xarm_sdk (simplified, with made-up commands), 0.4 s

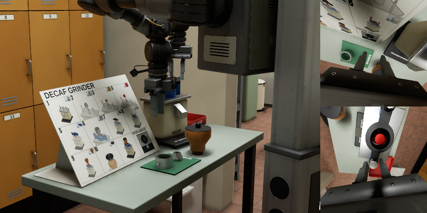R 534 -108 240, 0 0 -100, 80 59 0, 31. L 403 96 151, 0 0 -100, 40 -92 0, 39. Base. Camera -814 1095 510, 75 -62 -21, -64 -77 0
right.set_servo_cartesian([534.3, -107.9, 239.6, -180.0, 0.2, 126.4])
right.set_gripper_position(238)
left.set_servo_cartesian([403.1, 96.2, 151.3, 179.9, -0.3, 23.5])
left.set_gripper_position(301)
base.move(0.0, 0.0, 0.0)

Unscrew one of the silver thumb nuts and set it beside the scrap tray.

right.set_servo_cartesian([534.0, -108.5, 239.8, -180.0, 0.2, 95.0])
left.set_servo_cartesian([402.9, 96.2, 151.1, 179.9, -0.3, 23.5])
base.move(0.1, 0.0, 0.0)
